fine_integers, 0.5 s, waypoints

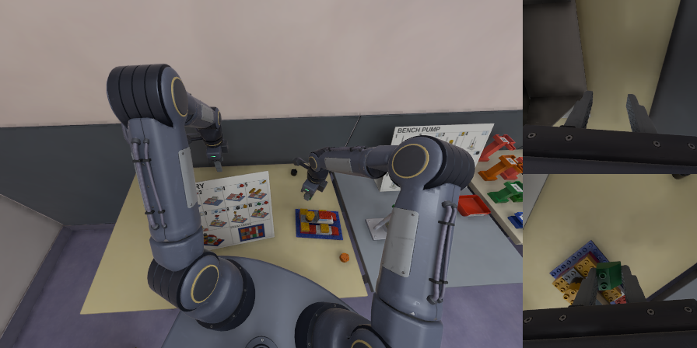R 506 -9 115, 1 0 -100, 96 -27 1, 31. L 460 363 206, 0 0 -100, 91 41 0, 46. Base. Camera 43 27 827, 55 21 -81, 35 -94 0
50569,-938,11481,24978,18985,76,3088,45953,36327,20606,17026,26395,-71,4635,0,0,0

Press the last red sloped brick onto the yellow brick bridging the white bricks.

44047,-8094,13766,29603,10436,-21,2134,41566,46496,13756,17007,26400,-9,4635,-14,-12,1
